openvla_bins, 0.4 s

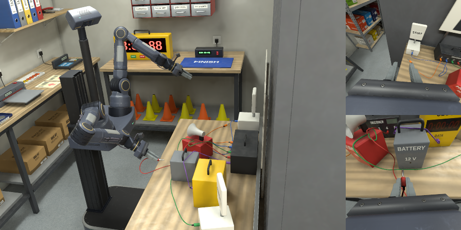R -97 246 1931, 83 54 11, -17 45 -87, 13. L 115 -261 2316, 86 48 16, -8 45 -89, 32. Base. Camera 1957, -8 -89 -45

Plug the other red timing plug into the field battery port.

144 151 117 130 138 133 0 128 128 128 128 128 128 73 128 128 128
